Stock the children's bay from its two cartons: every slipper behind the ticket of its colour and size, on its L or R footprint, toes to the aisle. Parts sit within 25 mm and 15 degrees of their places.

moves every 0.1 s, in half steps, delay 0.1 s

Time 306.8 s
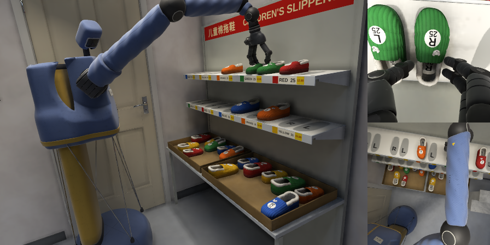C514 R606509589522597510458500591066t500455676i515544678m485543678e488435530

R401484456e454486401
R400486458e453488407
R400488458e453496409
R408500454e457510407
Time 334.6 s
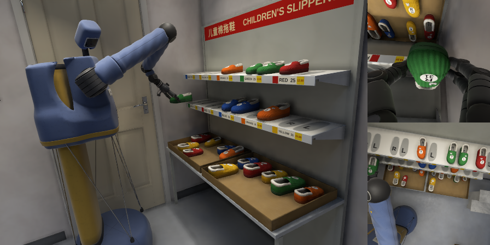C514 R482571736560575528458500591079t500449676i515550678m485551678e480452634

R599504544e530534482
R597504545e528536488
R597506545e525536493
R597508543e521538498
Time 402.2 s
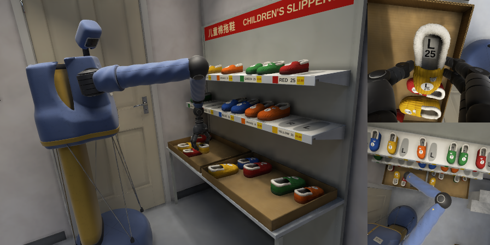C514 R519648647500600500411500455061t500458676i515540678m485542678e515506554

hold
R496480502500494500500
R498462503500488500500
R497436505500482500500
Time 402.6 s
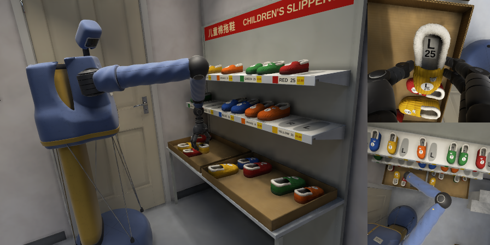C514 R519646647500600500412500452061t500458676i515540678m485542678e515503553

R495414507499474502500
R494398508499468502500e491426496
R496394509500468500500e488424496
R496392509500466500500e486426493
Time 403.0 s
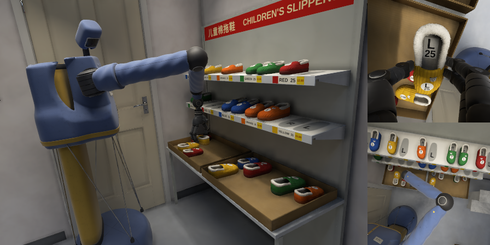C514 R518627648500600500424500435061t500458676i515540678m485542678e513488552

R497390508499466502500e484428491
R494392508499466502500e483430493
R496392509500466500500e480430494
R496392509500468500500e479434495
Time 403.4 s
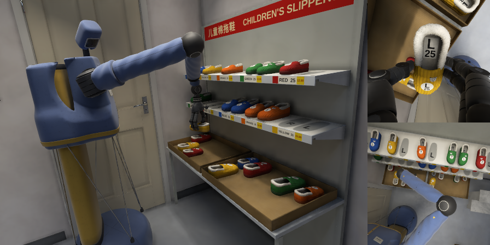C514 R518604649500600501443501418061t500458676i515540678m485542678e509472550

R494390508499468502500e476432496
R494392508499466502500e474432499
R496392509499466502500e473434496
R496392509500466500500e472438495
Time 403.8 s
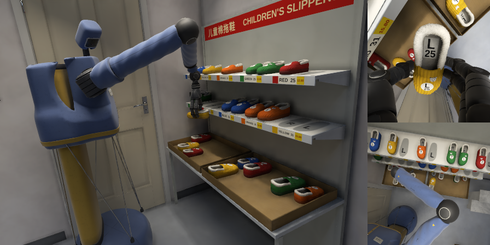C514 R517581651500600501465500406061t500458676i515540678m485542678e503456549

R496392509500466500500e471440497
R494392508500466500500e468440500
R496392509499468502500e467440502
R496392509499468502500e465440505
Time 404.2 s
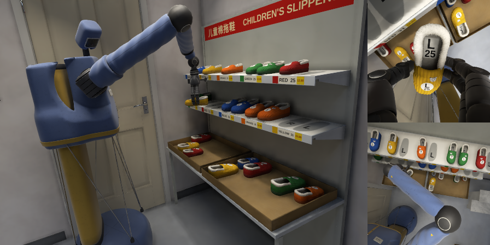C514 R516558652500600501490501401061t500458676i515540678m485542678e495442548

R496392509500466500500e463440504
R494392508500466500500e462442506
R494390508500466500500e460444509
R494392508500468500500e458444512
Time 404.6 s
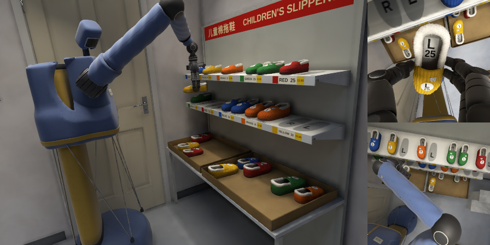C514 R516535654500600501516501401061t500458676i515540678m485542678e486429548

R496394509500468500500e454442517
R502402511500470500500e442430528
R513416516500474500500e430420542
R538442526498482499500e445440562
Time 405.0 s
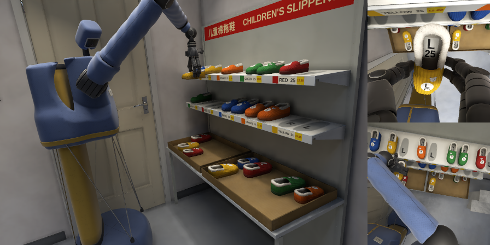C514 R516514655499600501538501408061t500458676i515540678m485542678e473413553

R563470536498488499500e481478574
R584494543e508508581
R595504546
R595508546
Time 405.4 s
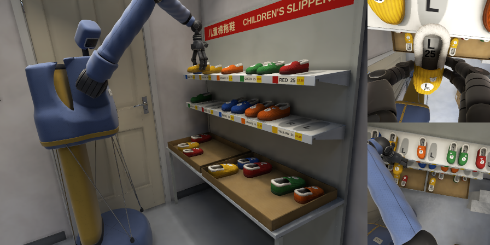C514 R531508663499600500545501411061t500458676i515540678m485542678e472411571

R590506545
R588506546
R586506545
R575512539
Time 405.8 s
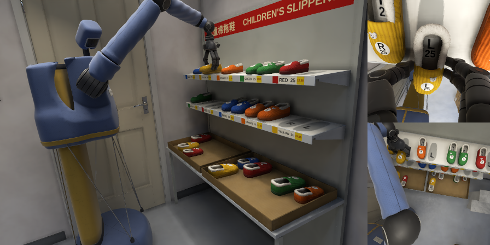C514 R552510673498600500545501411061t500458676i515540678m485542678e475419592

R559518531
R538518519
R519516508
R505508503
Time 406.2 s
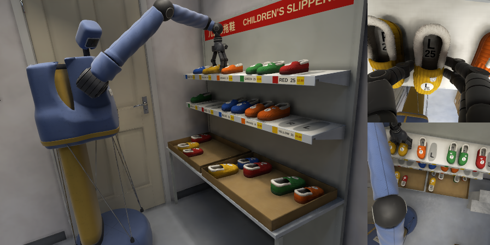C514 R564514679498600500545501411061t500458676i515540678m485542678e477425603

hold
hold
hold
hold
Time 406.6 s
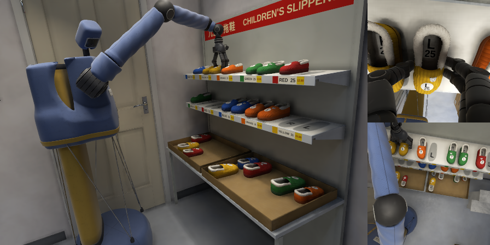C514 R564515679499600500545500411061t500458676i515540678m485542678e477426603

Rt500514497i500489498m500488498
Rt500505499i500496499m500496499
Rt500499500i500501500m500501500
Rt500498500i500502500m500502500
Rt500497500i500503500m500503500
hold
R496496502
R494480501i500502500m500501500
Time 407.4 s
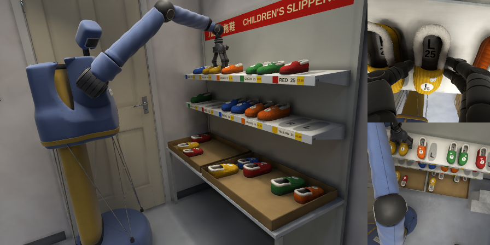C514 R564515679499600500545500411068t500454676i515544678m485546678e477426603

R492462497m500499500
R482446490
R470444477
R450460453
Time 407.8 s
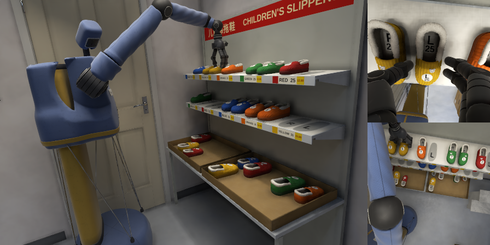C514 R561505676500600500545500411069t500454676i515545678m485545678e473420601

R432480433
R422490422
R419494420
R417494423
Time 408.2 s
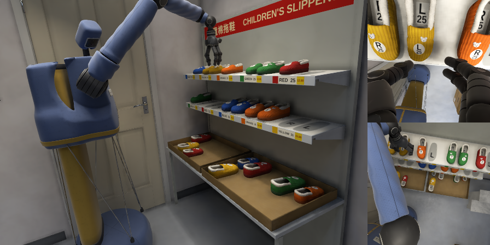C514 R546502660500600501545500411069t500454676i515545678m485545678e470410575

R417496426
R420502426
R427516423
R441542423
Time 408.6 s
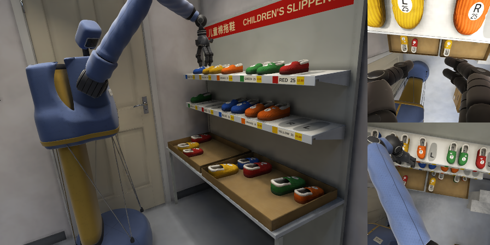C514 R530504644501600501545500411069t500454676i515545678m485545678e466407550

R460568431499502504500
R481590446
R497600459498502503500
R504602466498502503500e539548471
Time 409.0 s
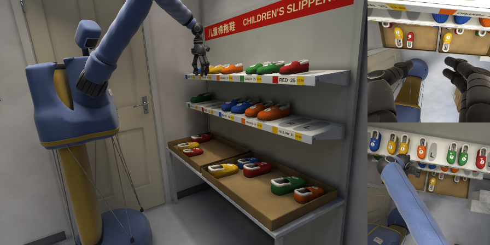C514 R526522631499600500544501410069t500454676i515545678m485545678e472415535

R505602467499502502500e539548476
R504600466499502502500e550568466
R505602465e559586460
R508604464499502502500
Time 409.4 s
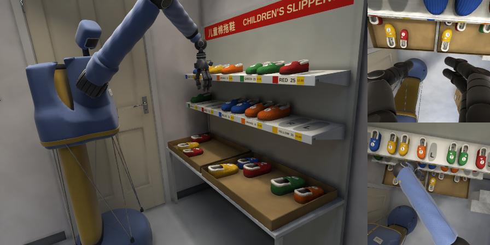C514 R527545623497600499543500410069t500454676i515545678m485545678e482428529

R508602464
R505600467500502500500e543576469
R505600467500502500500e547590464
R507602466500502500500
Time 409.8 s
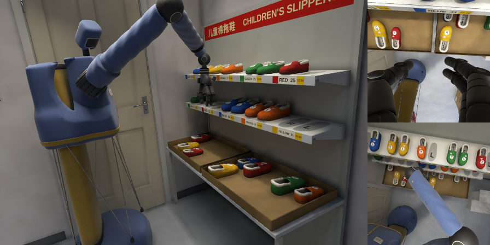C514 R530567616496600499541501409069t500454676i515545678m485545678e491444522

R507602466500502500500
R507602466498504499500
R507602466e524560490
R507600466499502502500e522560489
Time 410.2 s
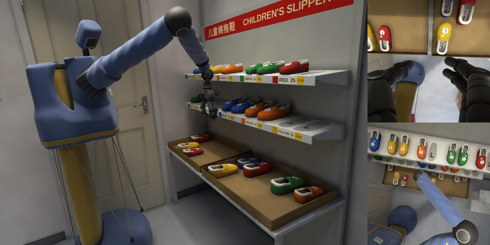C514 R532590608495600498539500408069t500454676i515545678m485545678e497458519

R507600466e521562488
R508602464500502500500e520562489
R507602466500502500500
R505600467500502500500
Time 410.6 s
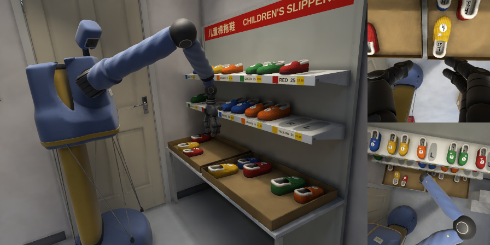C514 R534613600493600498538500408069t500454676i515545678m485545678e501471517

R507602466
R507602466500502500500
R508600464
R505596467498502499500e511588481
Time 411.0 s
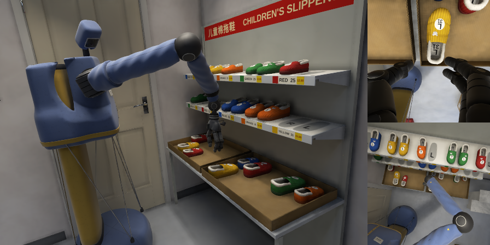C514 R536636593492600497537500407069t500454676i515545678m485545678e505485516

R506588470498502499500e505612465
R504568476500502500500e499602463
R501544484e496572471
R499518494e497538486
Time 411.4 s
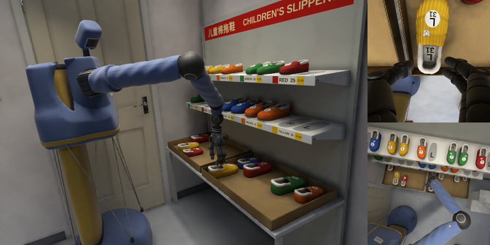C514 R538652587492600497536500407069t500454676i515545678m485545678e505504509

Re499516494
hold
hold
R498510503t500496500i500504500m500504500
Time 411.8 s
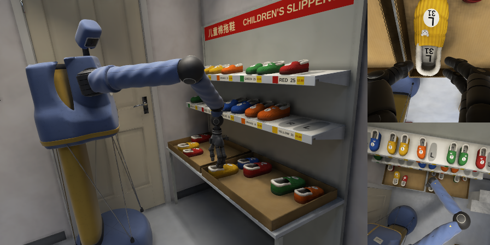C514 R538652587492600497536500407069t500454676i515545678m485545678e505506509

R497526505t500494500i500506500m500506500
R495546504
R495558504498502499500
R496550502
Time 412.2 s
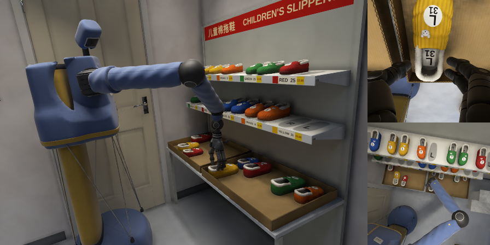C514 R537662588492600497535500406080t500448676i515550678m485550678e506512512

R497534501500500500500e498552496
R496516502e495546489
Rt500497501
Rt500496501
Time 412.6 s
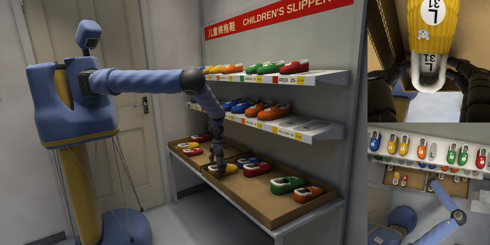C514 R537667588491600497535500406078t500450676i515550678m485551678e506519511

hold
Rt500496500
Rt500496500
Rt500503500i500496500m500496500
Rt500511500i500488500m500488500
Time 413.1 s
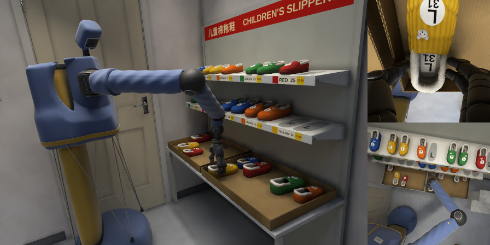C514 R537667588492600497535500406080t500448677i515550678m485551678e506519511

Rt500512500i500488500m500488500
Rt500507500i500499500m500488500
Rt500504499i500497500m500498500
Rt500512498i500492499m500494499
Rt500519496i500486498m500488497
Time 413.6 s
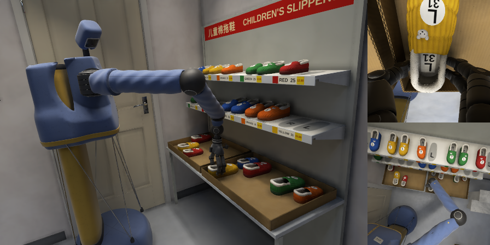C514 R537667588492600497535500406070t500453677i515546678m485544679e506519511

Rt500519496i500485498m500486497
R498494499t500520496i500484497m500485497
R498484499
R499470502
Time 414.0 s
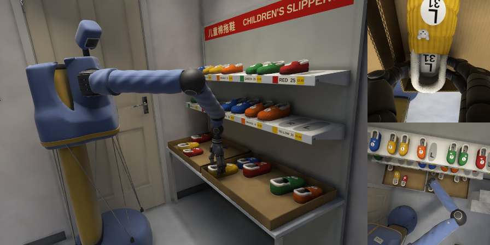C514 R537667588492600497535500406068t500454677i515545678m485544678e505518510

R498448503
R498430503
R499422502
R496426502
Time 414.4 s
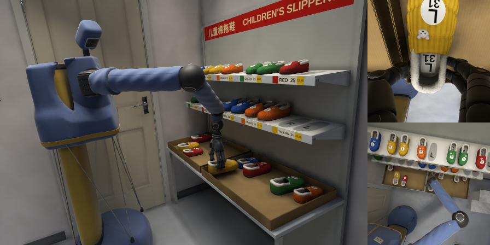C514 R537655588492600497535500406068t500454677i515545678m485544678e504511507

R497442501
R499460502e498480499
R499480502e501490503
Re502496504
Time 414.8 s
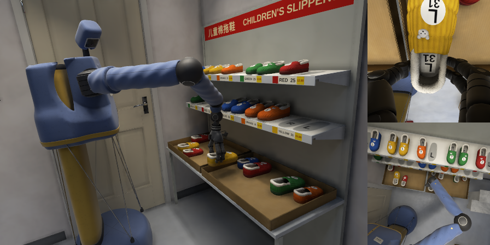C514 R537645588492600497535500406068t500454677i515545678m485544678e503506505

hold
hold
hold
hold
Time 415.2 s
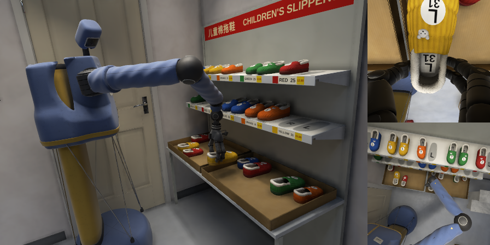C514 R537645588492600497535500406068t500454677i515545678m485544678e503506506

R501496498500506500500
R505496493500514500500
R508496488501524498500
R512496486499530497500
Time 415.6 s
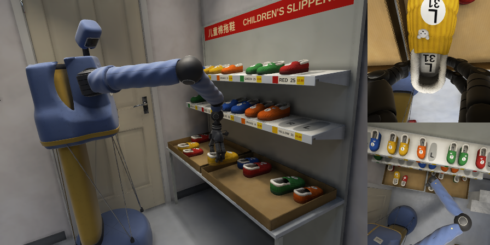C514 R538645587491600497529500404068t500454677i515545678m485544678e503507504

R514496483498536499500
R514498483500538500500
R515498481501538498500
R515496481501538498500
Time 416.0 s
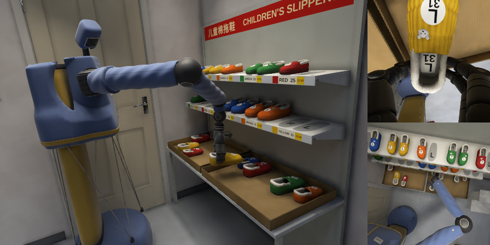C514 R542645583491600500502500400068t500454677i515545678m485544678e501509499

R515496481500538500500
R514496483500538500500
R516496484498538499500
R515496481498538499500
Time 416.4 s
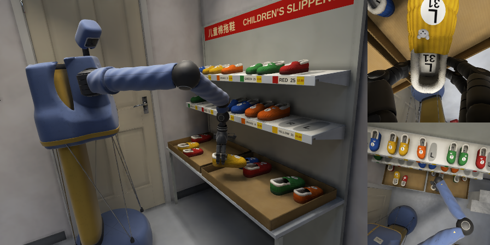C514 R545645579491600503473500404068t500454677i515545678m485544678e499511495

R515496481501538498500
R515496481501540498500e491506482
R515498481498538499500
R515496481498538499500
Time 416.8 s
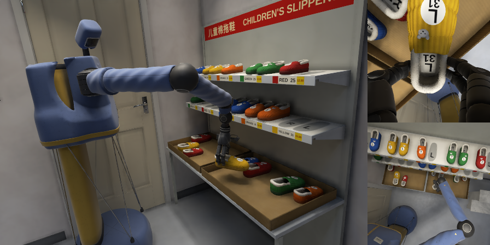C514 R549645575493600505446500416068t500454677i515545678m485544678e497512492

R514496483501538498500
R514496483501538498500
R514496483500538500500
R515498481498538499500
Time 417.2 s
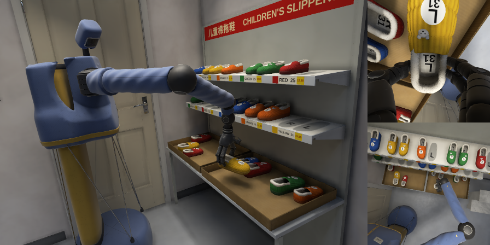C514 R553645571495600507424501434068t500454677i515545678m485544678e494515488

R514506483498534499500
R511518488500528500500
R506546492500520500500
R502568494499512497500e506536512
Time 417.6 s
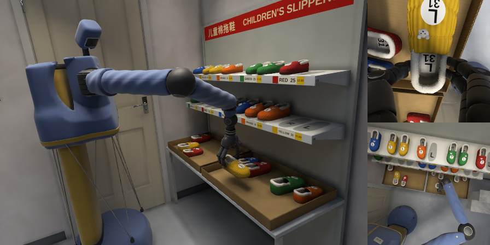C514 R556648568496600508411500454068t500454677i515545678m485544678e494519487

R498576499e511536520
R498568499
R498548499
R497532501
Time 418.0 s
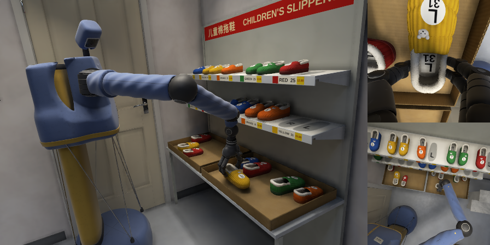C514 R557664567497600508410500457068t500454677i515545678m485544678e495526490

hold
R497500501
hold
hold
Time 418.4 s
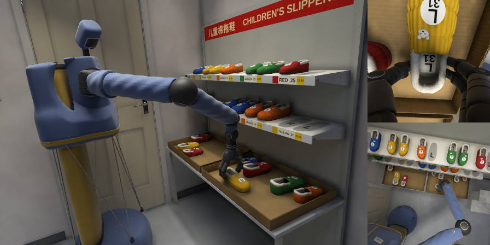C514 R557667567497600508410501457068t500454677i515545678m485544678e495527490

R497498501500502500500t500514498i500488499m500489499
Rt500505500i500496500m500496500
R499498502500500500500t500499500i500501500m500501500
Rt500498500i500502500m500502500
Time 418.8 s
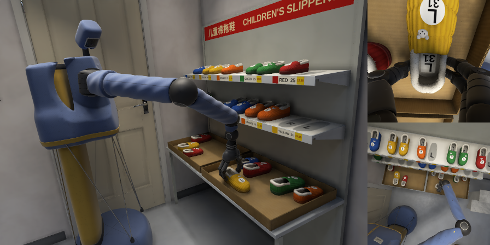C514 R557667567497600508409501458070t500453677i515546678m485545678e495527491

Rt500497500i500503500m500503500
Rt500496500i500504500m500504500
R497496501t500489500i500512500m500512500
Rt500487500i500513500m500514500
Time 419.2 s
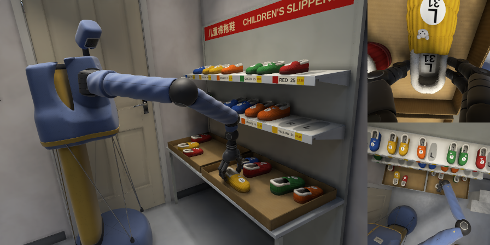C514 R557667567497600508409501458081t500447677i515551678m485550678e495527491

hold
hold
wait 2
Rm500501500
R501494496503500502500
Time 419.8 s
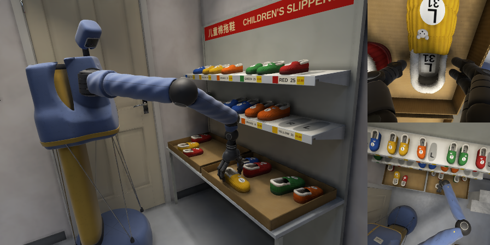C514 R557667567497600508409501458101t500437677i515561678m485561678e495527490

R504490488511500505500
R509488477519500508500
R515486467524500511500
R519488462527500514500
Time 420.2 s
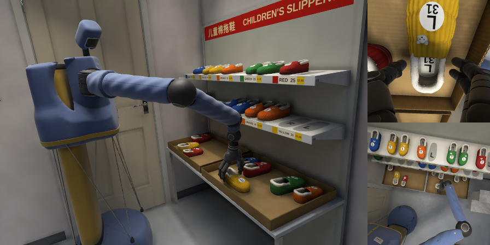C514 R558666563492598518409500458101t500437677i515561678m485561678e492527485

R518492459530500513500
R518500456531502514500
R521504456533502515500
R518514459531500514500
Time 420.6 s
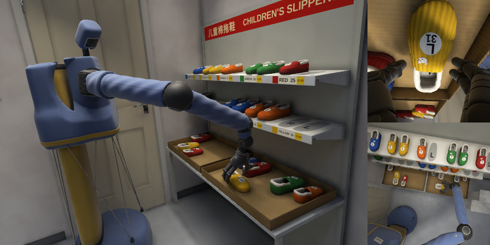C514 R562665555482590539409500458101t500437677i515561678m485561678e489532483

R517518461530500513500
R514518466525500513500
R513516475520500509500
R509510484514500505500
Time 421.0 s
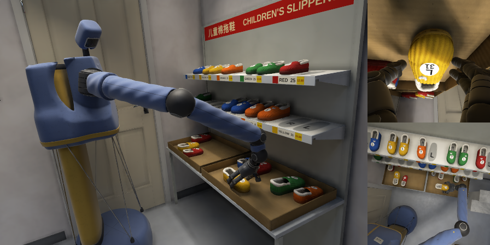C514 R566669547473578557409499458101t500437677i515561678m485561678e493540490

R502506489508500503500
hold
R497498501
hold
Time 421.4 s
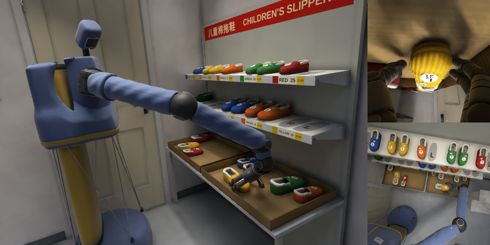C514 R567671545471574561409500458101t500437677i515561678m485561678e494542492

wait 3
R496496502
hold
R496496502
hold
hold
Rt500504500i500495500m500496500
Rt500512500i500488500m500488500
